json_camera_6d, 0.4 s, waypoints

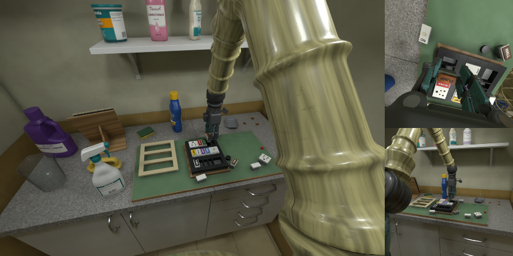R 102 31 832, -1 79 61, 20 60 -78, 44. Base. Head -15 38. Camera 657, 0 -79 -61
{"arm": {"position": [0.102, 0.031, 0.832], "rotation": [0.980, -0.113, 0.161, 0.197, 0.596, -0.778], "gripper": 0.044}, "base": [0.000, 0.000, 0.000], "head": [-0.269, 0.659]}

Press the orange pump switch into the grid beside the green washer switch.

{"arm": {"position": [0.103, 0.044, 0.843], "rotation": [0.980, -0.108, 0.166, 0.197, 0.594, -0.780], "gripper": 0.034}, "base": [0.000, 0.000, 0.000], "head": [-0.269, 0.659]}
